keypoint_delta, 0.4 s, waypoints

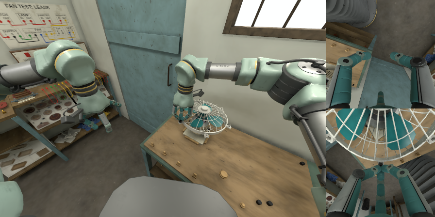R 88 378 384, 0 100 0, -12 0 -99, 1, tips 0 -7 147, 8 5 147, -7 5 147. L -229 323 286, 0 100 0, -97 0 -26, 102, tips 0 34 146, 29 -17 146, -95 -55 130. Base. Camera 593, 0 64 77, 100 0 0

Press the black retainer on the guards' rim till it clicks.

R500516499499501495501501504t500506498i493496497m508496497 L500500500495500498504500500t500500500i499500500m500500500 B500500500
